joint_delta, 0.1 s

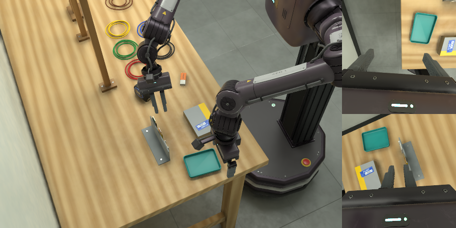R joints 99 2 -125 60 -27 35 89, 604 111 162, 1 54 -84, 99 -14 -8, 20. L joints -39 132 20 100 -58 26 129, 480 383 206, 0 0 -100, 0 -100 0, 110. Torso joints 766. Camera 758 942 1363, -12 -55 -83, -95 30 -6

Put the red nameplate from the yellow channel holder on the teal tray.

R457455480404546560432500
